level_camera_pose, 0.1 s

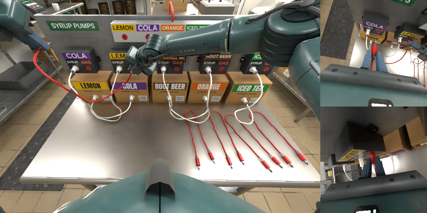R -121 296 515, -50 66 56, 79 61 -1, 12. L -347 145 391, 0 82 57, 100 1 -1, 14. Base. Head 0 46. Camera 520, 0 71 70, 100 0 0
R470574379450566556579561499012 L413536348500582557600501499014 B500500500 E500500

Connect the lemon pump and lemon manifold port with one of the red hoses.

R470574380453567557582557500000 L413537348500582557600500499000
